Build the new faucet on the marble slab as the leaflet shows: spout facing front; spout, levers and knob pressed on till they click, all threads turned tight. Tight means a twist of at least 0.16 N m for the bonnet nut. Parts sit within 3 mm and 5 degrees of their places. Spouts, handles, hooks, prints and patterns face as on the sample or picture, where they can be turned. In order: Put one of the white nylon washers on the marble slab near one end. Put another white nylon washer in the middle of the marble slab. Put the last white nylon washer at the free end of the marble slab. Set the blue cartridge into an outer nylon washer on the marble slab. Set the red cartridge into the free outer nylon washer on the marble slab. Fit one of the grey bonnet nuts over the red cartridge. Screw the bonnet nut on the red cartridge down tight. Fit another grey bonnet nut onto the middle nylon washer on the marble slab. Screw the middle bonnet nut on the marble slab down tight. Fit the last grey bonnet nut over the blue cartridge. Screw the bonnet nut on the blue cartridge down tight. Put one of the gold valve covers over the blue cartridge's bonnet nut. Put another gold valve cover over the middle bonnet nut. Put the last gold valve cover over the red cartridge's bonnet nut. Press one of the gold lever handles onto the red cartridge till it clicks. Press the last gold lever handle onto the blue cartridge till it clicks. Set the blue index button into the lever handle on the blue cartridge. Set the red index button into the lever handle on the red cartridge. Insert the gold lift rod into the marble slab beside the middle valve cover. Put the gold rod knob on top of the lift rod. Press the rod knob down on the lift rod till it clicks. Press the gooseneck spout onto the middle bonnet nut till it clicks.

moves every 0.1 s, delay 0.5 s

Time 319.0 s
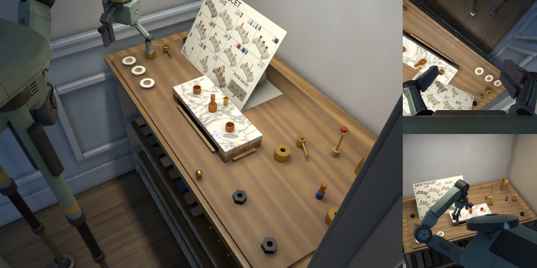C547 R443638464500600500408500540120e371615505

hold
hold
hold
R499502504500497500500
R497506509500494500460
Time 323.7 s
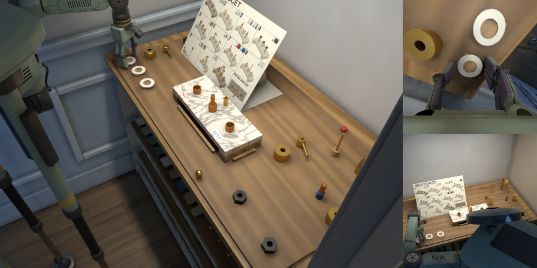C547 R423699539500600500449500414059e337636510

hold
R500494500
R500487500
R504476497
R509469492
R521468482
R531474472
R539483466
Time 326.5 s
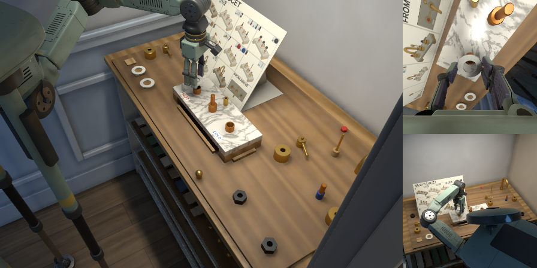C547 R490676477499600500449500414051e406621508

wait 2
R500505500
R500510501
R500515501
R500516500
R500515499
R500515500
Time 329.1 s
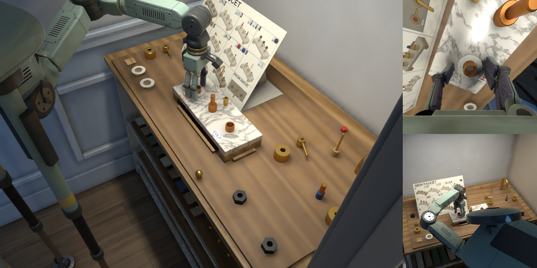C547 R491687477500600500449500414066e407626510

R460499532500495500500
R457504534500495500500
R457506534500495500500
R457506534500495501500
R457506534500495501500
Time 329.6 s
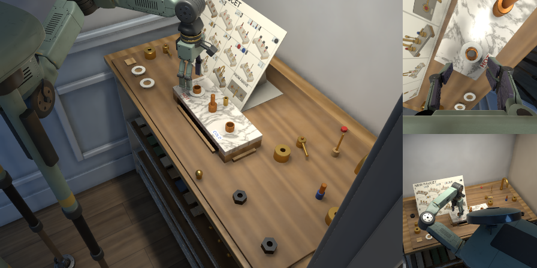C547 R485678482500600500453500412072e401622510

R457506534500495501500
R458505533500495500500
R458506533500495500500
R458509532500495501500
R460513532500495501500
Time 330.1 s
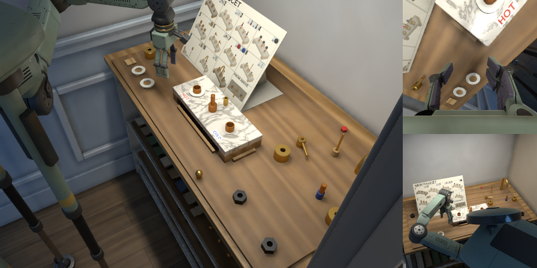C547 R463680499500600500461500408072e377623515

R469520525500496501500
R479525516500497500500
R489523508501498500500
R496515504
R500507501500499501500
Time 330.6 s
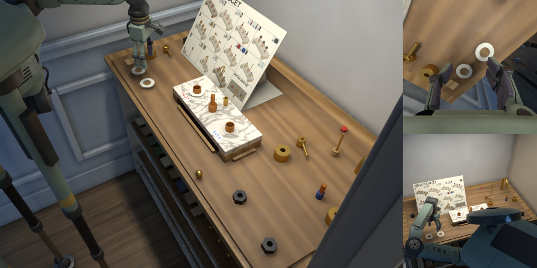C547 R442684517500600500469500405072e353627513

R500503500
R500501500
hold
hold
R500505500
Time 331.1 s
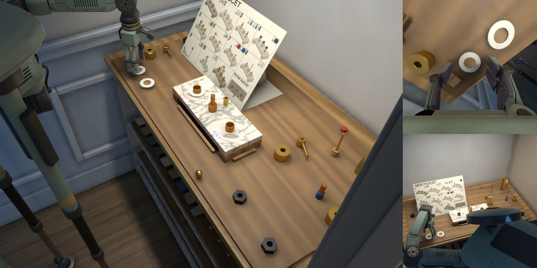C547 R434693523500600500473500404072e344632512

R499510500
R499513500
R500511501
R500507500
hold
hold
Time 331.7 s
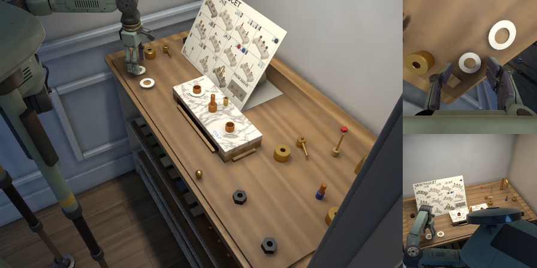C547 R434694523500600500474500404072e345633512

R500500500500500499476
hold
R500500500500500500500
hold
hold
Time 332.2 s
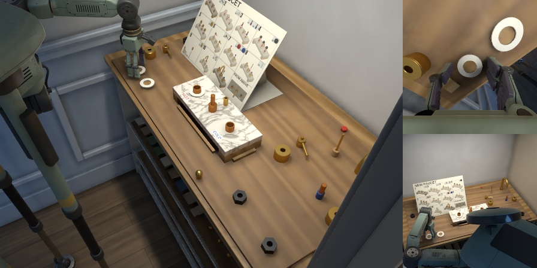C547 R434699523500600500474500404072e344635513

hold
hold
hold
R500495500
R500488500
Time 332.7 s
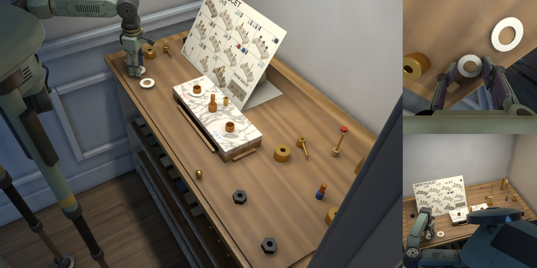C547 R434699523500600500474500404052e344635513

R502477498
R507469494
R517466484
R527468474
R535476467
R537484465
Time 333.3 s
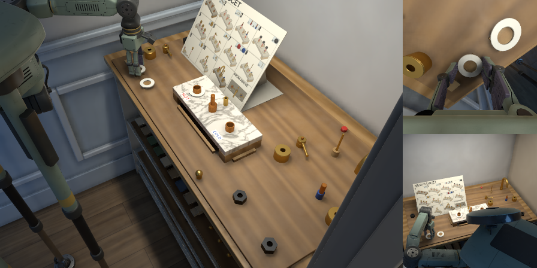C547 R434698523500600500474500404051e344634512

R539487463
R539488463e542493504
R539488462e546504506
R540488462e548505504
R540488463e547498499
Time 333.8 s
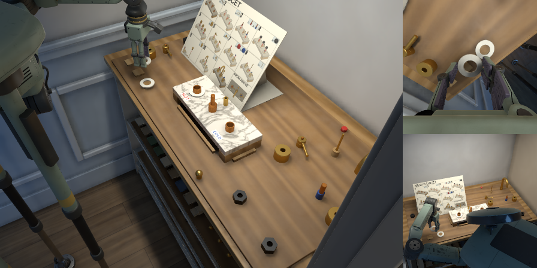C547 R444682514500600500474500404051e354625513

R539488463
R539488462
R539488462
R539488463e549499487
R540487462e551506486
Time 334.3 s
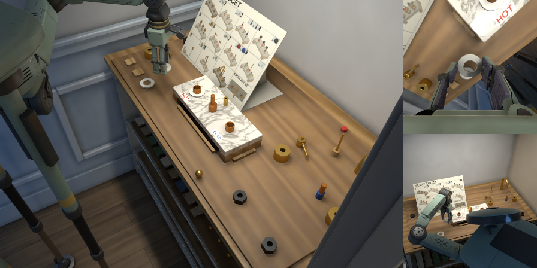C547 R464675494500600500474500404051e376623515

R540489462e550505482
R538490463
R534495467
R528501474
R518507484
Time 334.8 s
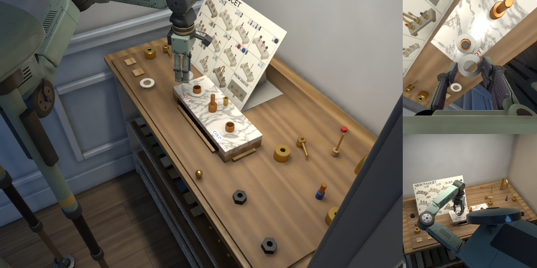C547 R483669475500600500474500404051e401619509

R509509492
R502507498
R500503500
hold
hold
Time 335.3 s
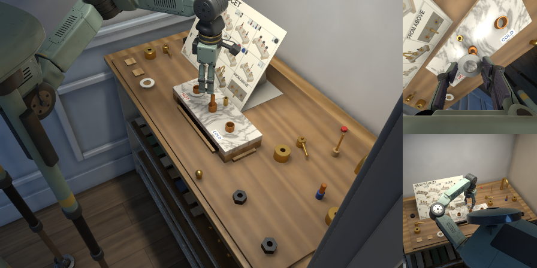C547 R501665457499600500474500404051e423619498

hold
hold
hold
R500506501
R500514501
R500523501
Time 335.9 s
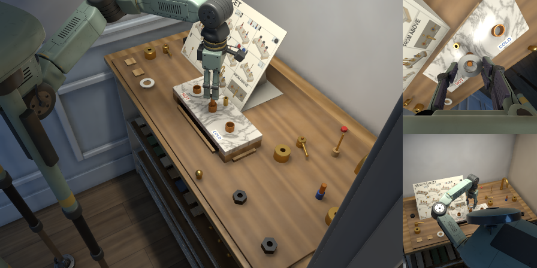C547 R504668455500600500474500404051e425620497

R500528500
R499530500
R500529500
R500524501
R500518500
R500510500
hold
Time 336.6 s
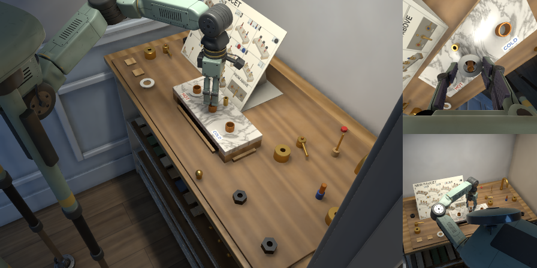C547 R504676455500600500474500404051e425624499

hold
R500500500500500500515
hold
hold
hold
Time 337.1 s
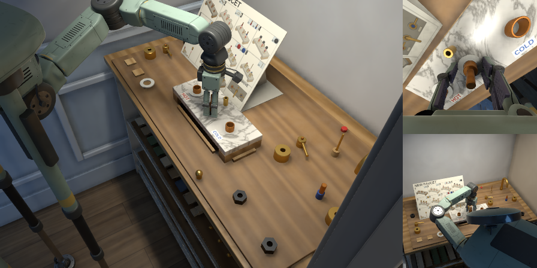C547 R503687455500600500474500404051e425629501

hold
hold
R500494500
R500487500
R500474500
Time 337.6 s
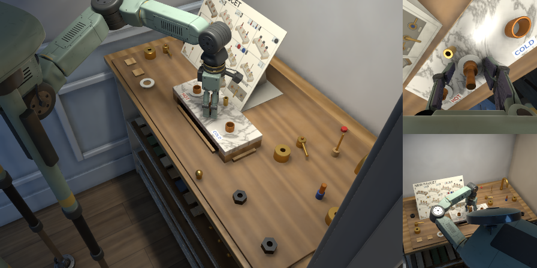C547 R504687455500600500474500404067e425629501

R499466501500500500506
R496466503
R490472507
R479484517
R468496526500501500500
R459505532
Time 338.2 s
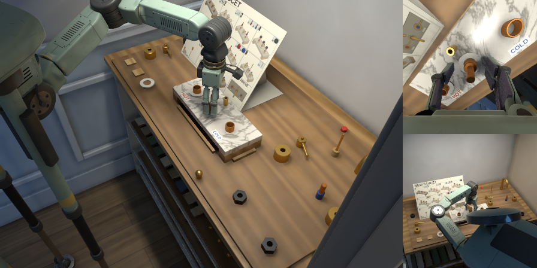C547 R503682455500600500474500404067e425626500

R456510534
R454512536
R455512536
R456512536e450514516
R456512536
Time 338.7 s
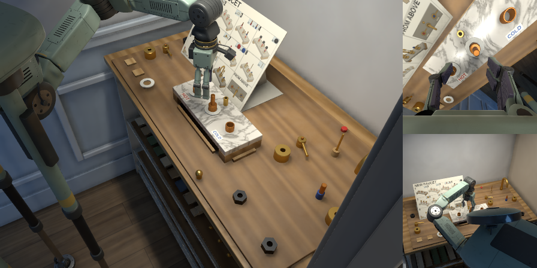C547 R496670462501600500473500404072e416621503

R456513535
R455513536
R456515536
R458518534501499501500
R466525527
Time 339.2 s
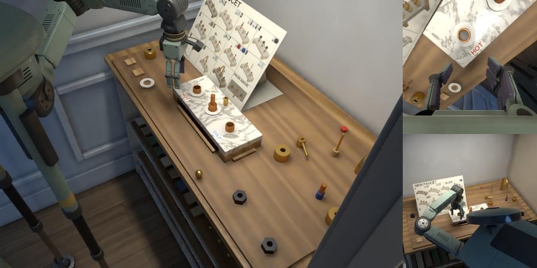C547 R473676480501600500473500404072e390626514

R477528519
R488525510
R495517504
R499508501
R500503500
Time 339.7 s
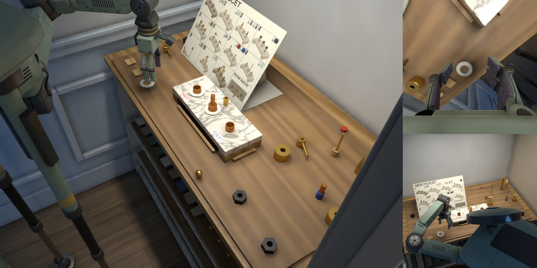C547 R451683498501600500473500404072e363633517

hold
hold
hold
R500505500
R500510500
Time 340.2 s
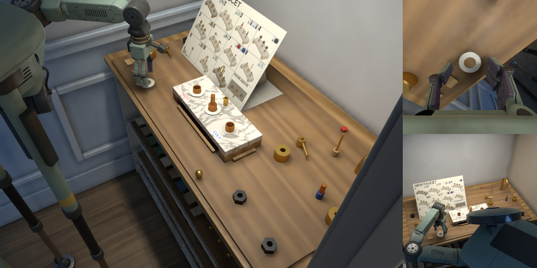C547 R444694504500600500473500404073e355639517

R500512500
R500511500
R500507500
hold
hold
R500500500500500500475
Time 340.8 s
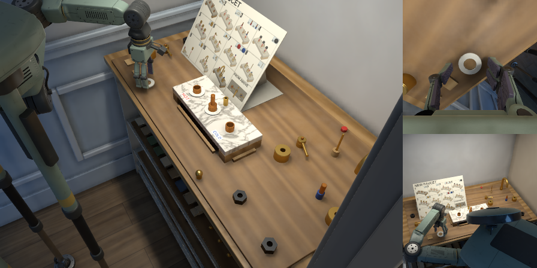C547 R444696504500600500474501404072e355640517

hold
hold
hold
hold
hold
hold
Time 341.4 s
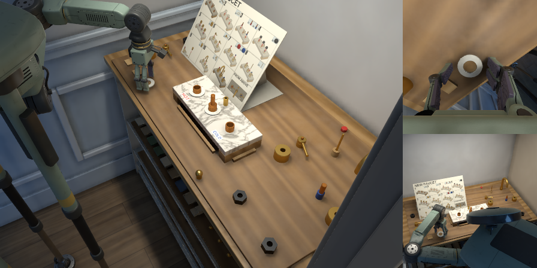C547 R444699504500600500474500404073e355641517

hold
hold
hold
R500494500
R501487499
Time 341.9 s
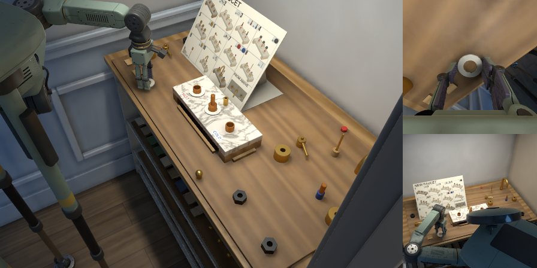C547 R445699504500600500474500404052e355641517

R504475496
R510466491500501500500
R520463482500502500500
R529465473
R536472466500502500500
R538476463
R540479461499502500500
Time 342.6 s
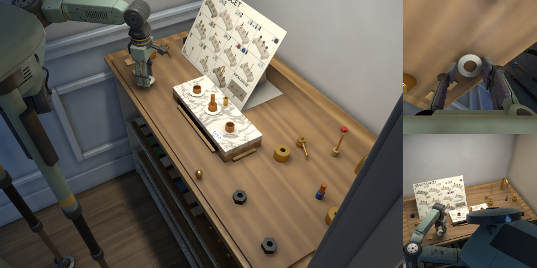C547 R445694503500600500474500404051e356638517

R540481462e551488493
R541482461500502500500
R540483461
R540484461500501499500
R541486461
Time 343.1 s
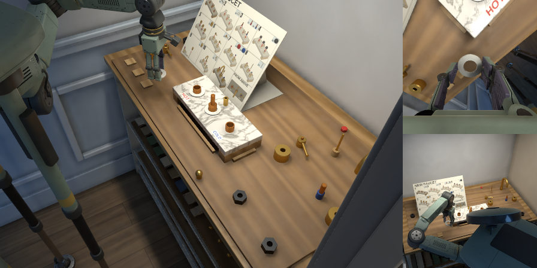C547 R460677489500600501471501404051e374627516

R541489461500501499500
R542493461
R542498460500500499500
R542504460500499499500
R541511460500498499500
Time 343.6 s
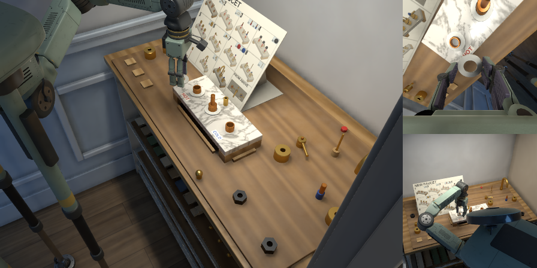C547 R480668468499600500468500405051e401620509

R539518463500498499500
R533524469500497499500
R525527477500497499500
R515524487500497499500
R507517496
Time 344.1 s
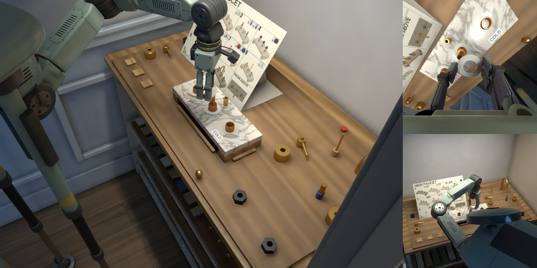C547 R501665448499600500468500405051e426617495

R501510500
hold
R500501500
hold
hold
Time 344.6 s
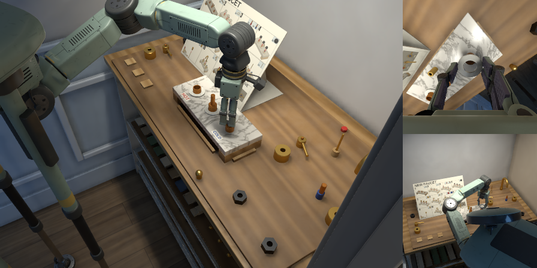C547 R516676433500600501473500404051e441622483

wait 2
R500504500
R500509500
R500515501
R500517501
R500516500
R500512499
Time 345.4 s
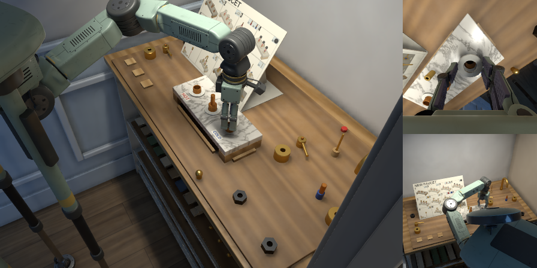C547 R516679433500600500473500404051e441624483

R500506500
hold
hold
hold
R500500500500499500515
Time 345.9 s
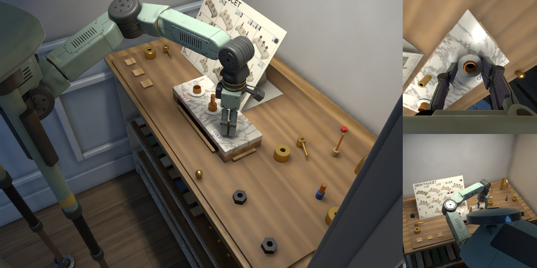C547 R516685433500600500473500404051e442627484

hold
hold
hold
hold
hold
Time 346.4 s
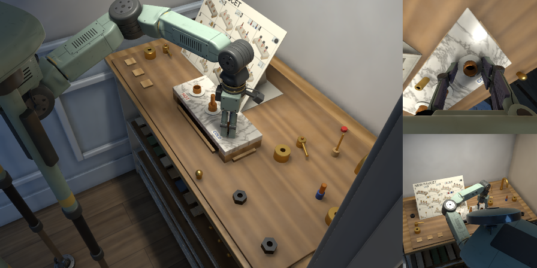C547 R516687433500600500473500404051e442627485

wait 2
R500496500
R500490500
R500479502
R499470505
R498466516
R496469529
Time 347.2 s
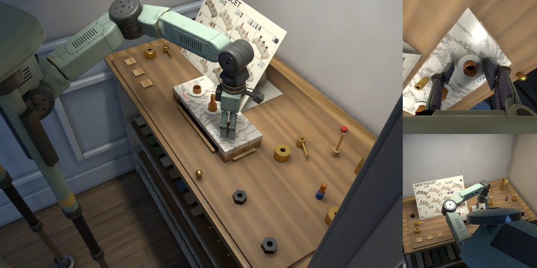C547 R516687433500600500474500403066e442627485

R495474541
R494480548
R494484550
R494486550
R495487543
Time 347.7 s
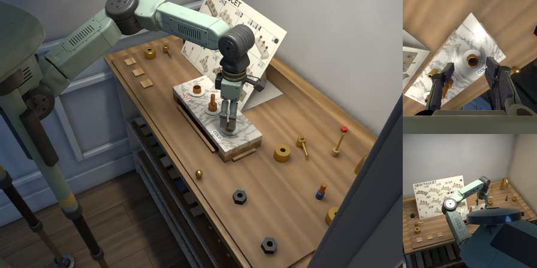C547 R516676436500600500474501404066e440622484

R496489535
R497493524
R498496515
R499498507
hold
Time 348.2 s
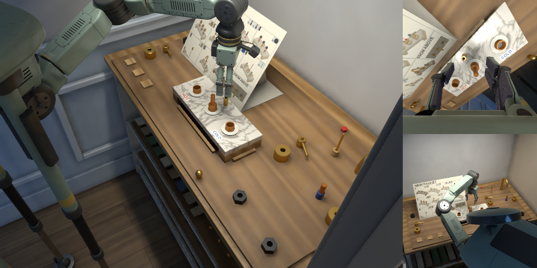C547 R513666457500600500474500403066e430619492

hold
hold
B501499497
B504497489
B509494476
